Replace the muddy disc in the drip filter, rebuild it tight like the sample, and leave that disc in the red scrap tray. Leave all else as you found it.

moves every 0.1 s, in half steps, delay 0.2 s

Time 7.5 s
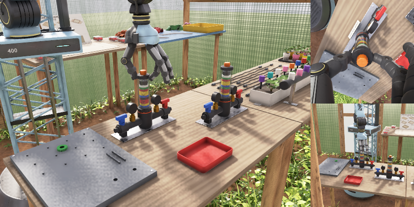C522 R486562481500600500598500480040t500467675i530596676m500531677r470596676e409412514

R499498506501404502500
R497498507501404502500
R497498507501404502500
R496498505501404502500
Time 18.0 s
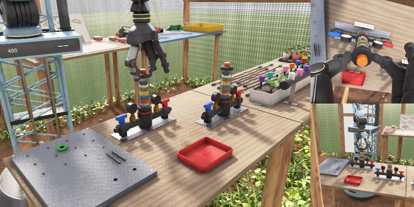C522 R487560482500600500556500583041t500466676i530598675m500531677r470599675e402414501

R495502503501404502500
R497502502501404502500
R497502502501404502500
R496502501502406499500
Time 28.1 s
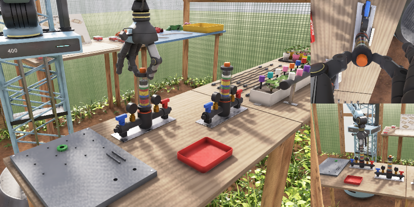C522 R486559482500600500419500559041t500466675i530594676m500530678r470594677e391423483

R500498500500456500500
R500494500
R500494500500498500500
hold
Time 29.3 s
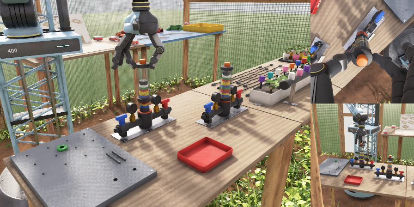C522 R486549482500600499402500519041t500466675i530594676m500530678r470594677e386424479

R500430500e479478516
R502434503503502501500e485476522
R510444512501516502500e499476527
R521460525500532500500
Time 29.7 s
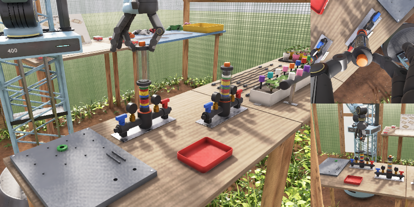C522 R486534482500600500402500520041t500466675i530594676m500530678r470594677e380419482

R530484538500552500500
R533502543500568500500
R535514542498576501500
R532520541498578501500
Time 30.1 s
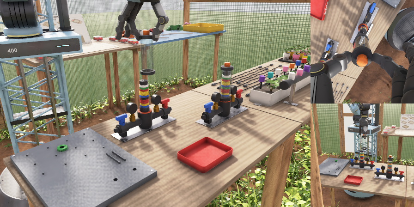C522 R491527489500600500412500548041t500466675i530594676m500530678r470594677e383414489

R529526541500580500500
R528528539499580498500
R527532535499580498500
R527534535500578500500
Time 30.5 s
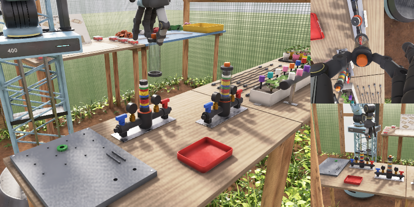C522 R498532498499600500456499590041t500466675i530594676m500530678r470594677e393412498

R526534533500578500500
R525534534500580500500
R526534536499580498500
R527536535497582499500
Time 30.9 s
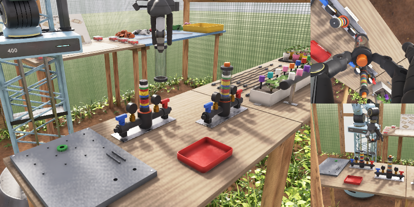C522 R504540505500600501515500599041t500466675i530594676m500530678r470594677e403413505

R527536535500582500500
R526538536500582500500
R525538534499582498500
R526538536499584498500
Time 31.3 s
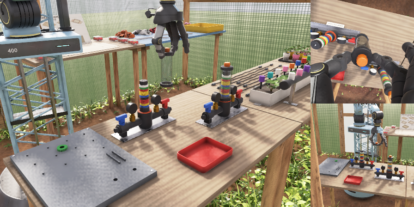C522 R510548513500600501570500571041t500466675i530594676m500530678r470594677e413414514

R525540534500584500500
R525542531500582500500
R523542531497578499500
R519544528497574499500
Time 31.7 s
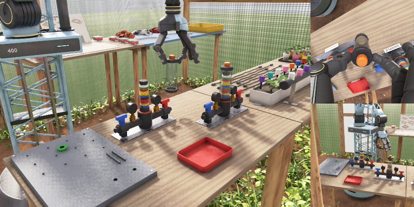C522 R515556520500600501597500523041t500466675i530594676m500530678r470594677e423417523

R514550522499558498500
R512554514499538498500
R505556508500520500500
R503556505
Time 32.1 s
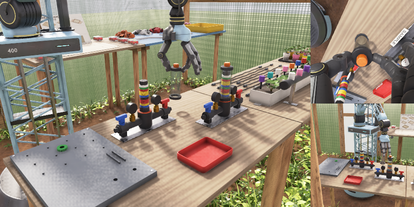C522 R520568526500600500594500466041t500466675i530594676m500530678r470594677e432422531

R501546502
R500528500
R498512501
hold
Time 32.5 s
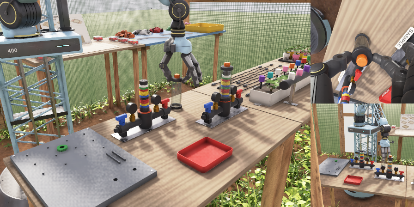C522 R521579527499600500592501461041t500466675i530594676m500530678r470594677e439428532

R500504500
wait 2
R500502500
R500500500t500516496m500475492
Rt500508498m500488497
R500500500t500499500m500499500
Rm500501500
hold
Rt500499500m500501500
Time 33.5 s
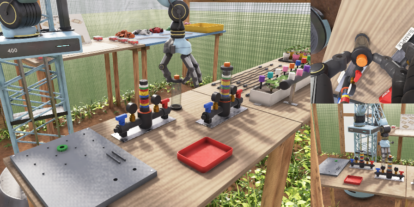C522 R521580527500600500592500461044t500464675i530594676m500532678r470594677e439429532

R500500500500502500500i500502499m500501500r500502499
Rt500496500m500504500
Rt500496500
hold
Rt500499500m500500499
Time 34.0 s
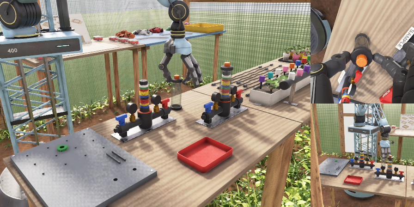C522 R521580527500600500592500461049t500462675i530595675m500535678r470596676e439429532

R500488500t500497500i500511495m500504500r500511494
R499472498t500496500i500515492m500505500r500519489
R499456498i500520488r500519488
R497446499i500517488m500503500r500515489
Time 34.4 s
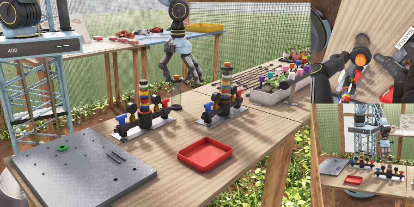C522 R521578527500600500592500461055t500459675i530602673m500538678r470602673e439429532

R496444498500512500500i500512491r500511492
R492450491500526500500i500508494r500508494
R486460483500546500500
R480470473500564500500
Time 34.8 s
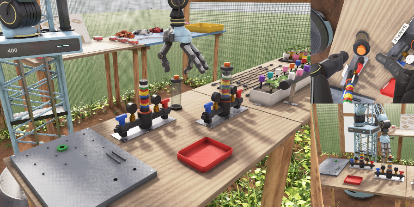C522 R520567526500600500589500455061t500457675i530621660m500541678r470622659e434423533

R476476470500576500500
R474480467500580500500
R473484465500582500500
R470488462501582502500
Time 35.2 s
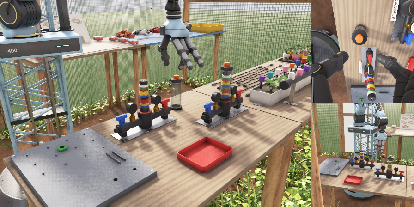C522 R516561520500600500556500417061t500457675i530624657m500541678r470624657e429417537

R471492464501582502500
R471494464498582501500r500500499
R470496465498582501500
R470496465498582501500r500502498
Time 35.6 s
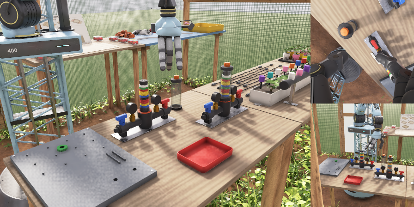C522 R510558512500600501496501400061t500457675i530624657m500541678r470624657e427414541

R470498462498582501500
R471498464500582500500
R471500464500582500500
R470500462498582501500
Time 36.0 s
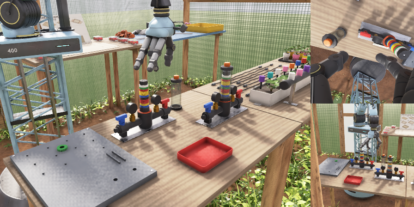C522 R503558504500600500438500422061t500457675i530624657m500541678r470623659e426413545

R471500464498582501500
R471500464498582501500
R470500462500582500500
R470500462500582500500
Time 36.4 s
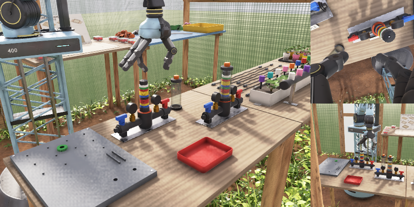C522 R497558496500600500403500474061t500457675i530624657m500541678r470623658e426413548

R471502464498576501500
R471502464499568503500r500501499
R473502465501552502500t500503500m500497500
R475502469500532500500t500507500m500493500
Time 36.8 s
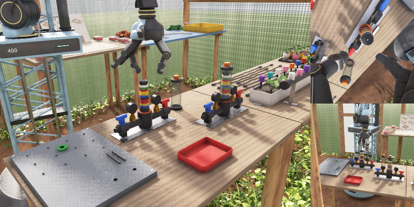C522 R491558488500600500406500534061t500457675i530624657m500541678r470623658e428414551

R482500480500514500500t500504500m500495500r500502498
R495500492498504501500t500504500m500495500
Rt500504500m500496500
R500500500m500496500
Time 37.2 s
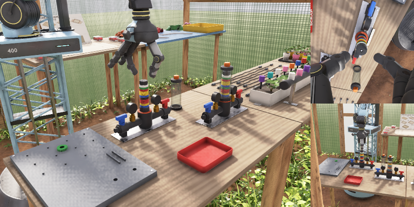C522 R486558482500600501415500553052t500461675i530624657m500536678r470622660e429415550

Rt500500501m500499500
Rt500505499i500499501m500492498r500502498
R500506500t500502500i500500499m500499500r500503497
R499514498t500507499i500499501m500491499r500502498
R499524498t500513497i500496503m500482495r500499501
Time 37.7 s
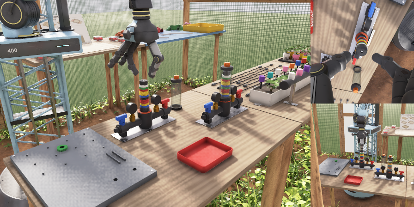C522 R486558482500600500415500553044t500464676i530624658m500531677r470621660e429415550

R500532500t500500501i500504496m500503501r500505496
R500528500t500496501i500504497r500505496
R499520498
R498510501
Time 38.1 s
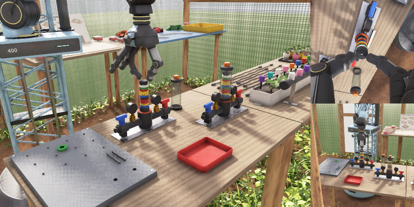C522 R486563482499600500415500553023t500473674i530621660m500519675r470620661e432418549

hold
R500500500
Rt500501500m500498500
Rt500505500m500494500
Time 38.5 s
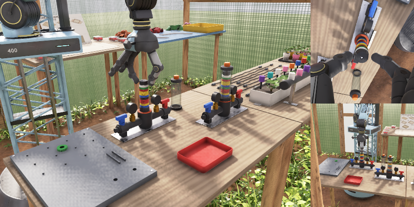C522 R486566482500600500415500553041t500467676i530624658m500531678r470624657e433419549

Rt500508500m500491500
Rt500511500m500490500
Rt500503500i500500499m500495499r500499501
Rt500509497i500497502m500485495r500496504
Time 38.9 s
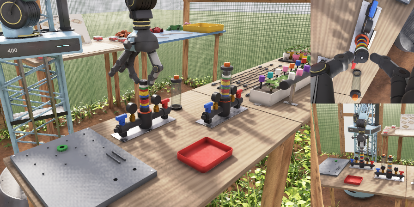C522 R486566482500600500415500553032t500471676i530624658m500526678r470625657e433419548

Rt500516494i500495504m500475489r500493506
Rt500520492i500494505m500471486r500491507
Ri500495504m500472487r500491507
Rt500520493i500496503m500471487r500494504
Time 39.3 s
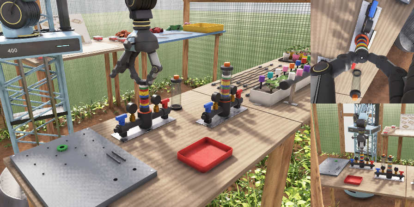C522 R486566482500600500415500553022t500475675i530617664m500520677r470620661e433419548

Ri500496503r500498502
hold
hold
Rt500519492i500498501r500499500
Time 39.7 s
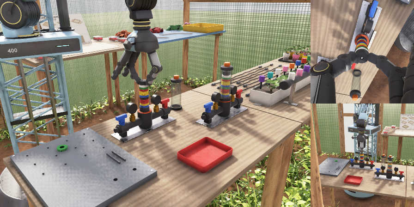C522 R486566482500600500415500553021t500476675i530611668m500520677r470607671e433419548

Rr500497502
R498498501r500496503
R498496501i500497502r500495503
Ri500495503r500499500
